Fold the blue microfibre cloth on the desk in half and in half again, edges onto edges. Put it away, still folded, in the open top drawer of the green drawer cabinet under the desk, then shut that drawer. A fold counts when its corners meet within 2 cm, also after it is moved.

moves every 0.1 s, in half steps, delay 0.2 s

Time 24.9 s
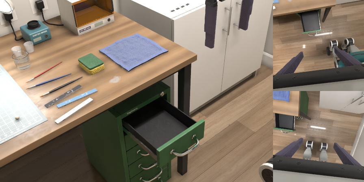C539 R603619535500600500578500562128e677565539 L556617449500600500578500562128e584566381

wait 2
L497500497501498499500
L491502492504492498500
L485504486506488500500
L482506481507484498500
L477510478510480495500e489534471
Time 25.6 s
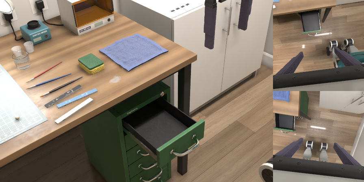C539 R603619535500600500578500562128e677565539 L555618448501600502576498565128e584568378

L472516474511476494500e486544468
L471522473513474493500e488550466
L471526475511474491500e485554466
L471532478512472490500e479560469
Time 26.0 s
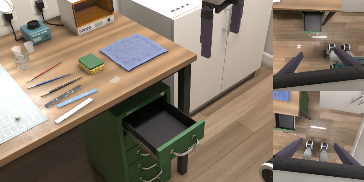C539 R603619535500600500578500562128e677565539 L550621442503599510564490576128e581577371

L471540484512472487500e477568472
L471548490511472486500e471574481
L473552499508474483500e467572491
L478556512507476481500e462576500
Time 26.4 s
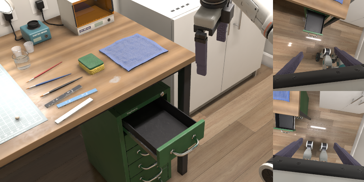C539 R603619535500600500578500562128e677565539 L543628438509597522545476586128e576593365

L481558523505478483500e458576510
L484556534501482484500e455568521
L487552546498486484500e450560535
L490548557495488487500e448554544
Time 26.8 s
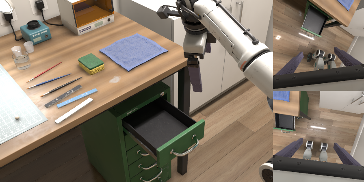C539 R603619535500600500578500562128e677565539 L538641442518594529525467591128e567608368

L493542562493490493500e449544551
L496534568490492496500e452534559
Re500498500 L498526569487492499500e455520565
L498518569487492505500e461506568
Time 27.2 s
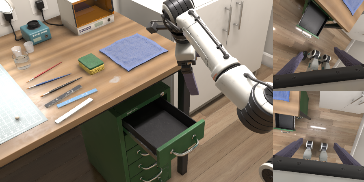C539 R603619535500600500578500562128e677565539 L537651454523593527514469594128e555619379

Re501500499 L496506571485492510500e461490573
L496500565483494515500e469478570
L493494554484492517500e476474563
L490488548485492519500e482466560
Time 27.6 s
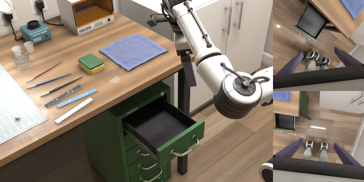C539 R603619535500600500578500562128e677565538 L536654469518597517510481598128e547617395

L487484543488492522500e487464554
L485478536489492523500e493460548
L487476529489490523500e497460541
L487476523491490521500e500464535
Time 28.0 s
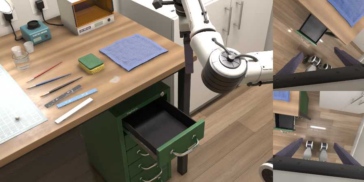C539 R603619535500600500578500562128e677565538 L534651480503600507506493600128e544609407

L486478517492492520500e502464530
L486478515495494517500e505466521
L489480512498494514500e505474515
L492486506497496511500e503484511
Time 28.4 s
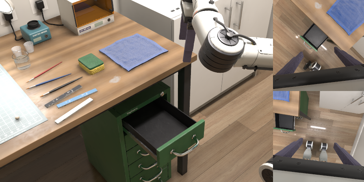C539 R603619535500600500578500562128e677565538 L531646484486599499499501600128e545601414

L494492503497498506500
L499496501
hold
hold
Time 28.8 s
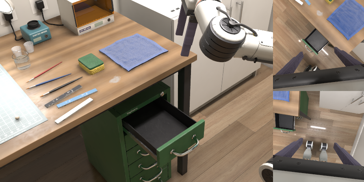C539 R603619535500600500578500562128e677565538 L529643486480598497496502600128e545599416

L489508517501492501460
L476514535502482504460
L465522549502476507460
L458526559502472507500
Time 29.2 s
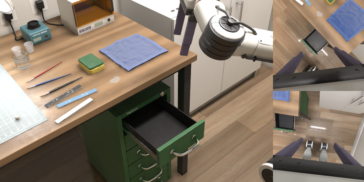C539 R603619535500600500578500562128e677565538 L526644489479598496490502599128e545599420

L452528565503470508460
L451528566503468508460e509498575
L451528566503468508460e515498580
L451526566505470510500
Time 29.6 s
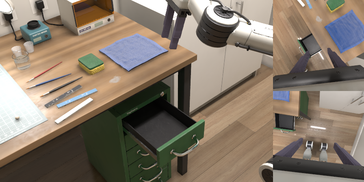C539 R603619535500600500578500562128e677565538 L517650503476597492467500594053e546598436

L451528566505470510500
L454526564504470507500
L459522555504474507500
L469516542503480508500
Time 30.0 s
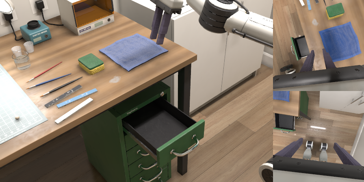C539 R603619535500600500578500562128e677565538 L506656517473596487446496584034e551601456

L484508523
L495502509
hold
hold
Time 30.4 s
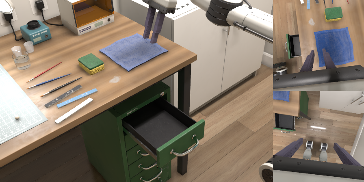C539 R603619535500600500578500562128e677565538 L502659523471595486439493579034e556604466

L496520499
L490544496500500503500
L486562495499500504500
L486568498499500504500
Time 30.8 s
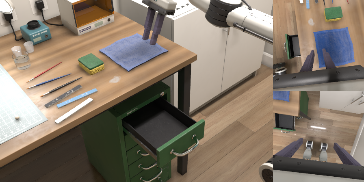C539 R603619535500600500578500562128e677565538 L501663522470594486439492579034e555606465

L490560499e496522496
L494548497500502503500
L497532500
L500520500500500500500
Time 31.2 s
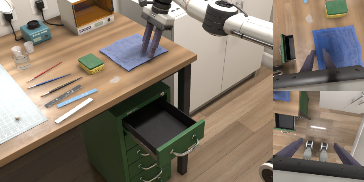C539 R603619535500600500578500562128e677565538 L499676522468594485440491579034e553611464

L501510501
hold
L500500500
hold
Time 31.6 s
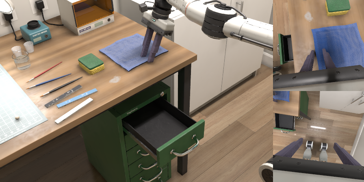C539 R603619535500600500578500562128e677565538 L499679522468593485440491579034e553613464

hold
L500504500
L500506500
L500508500
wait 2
L499508501500500500487
L499508501500500500476
L497508503
L497508503500500500466
